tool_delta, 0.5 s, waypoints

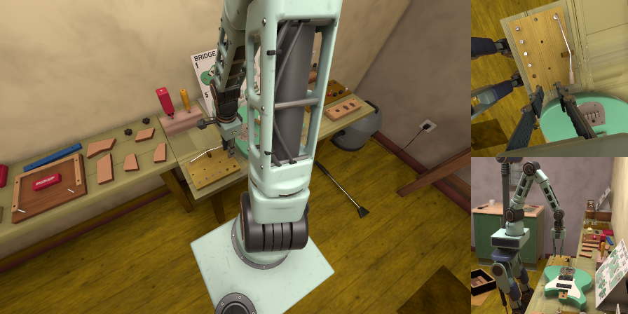R -29 590 424, 0 100 1, -48 -1 88, 30. Base. Camera 669, 0 83 55, 100 0 0

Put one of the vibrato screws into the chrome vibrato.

R554461529501501501494 B501500500
